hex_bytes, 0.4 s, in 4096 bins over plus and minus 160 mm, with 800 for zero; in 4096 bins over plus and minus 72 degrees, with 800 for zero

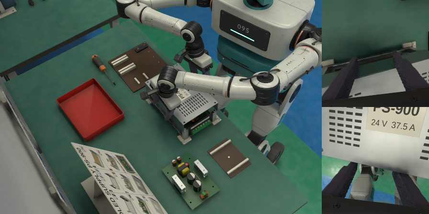R 77 1170 922, 15 97 -21, -54 26 80, 72. L -88 1170 822, -15 97 21, -54 -26 80, 72. Base. Camera 1267, -6 81 58, 100 8 0

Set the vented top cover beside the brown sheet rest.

7F97C97418008008006FB7FA83B742800800800702800800800
